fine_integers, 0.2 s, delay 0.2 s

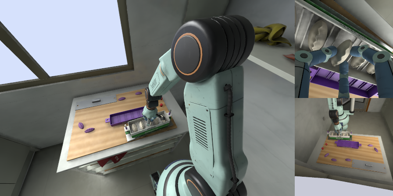R 359 68 920, -6 10 -99, -4 99 11, 26, tips 0 -22 146, 18 10 146, -17 10 145. Base. Camera 44 185 1552, 62 -21 -76, -32 -95 0
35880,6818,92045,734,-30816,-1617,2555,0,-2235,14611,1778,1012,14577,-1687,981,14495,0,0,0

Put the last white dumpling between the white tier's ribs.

35856,6808,91453,778,-30829,-1629,1077,0,-1411,14319,1198,406,14287,-1567,586,14384,-2,12,0
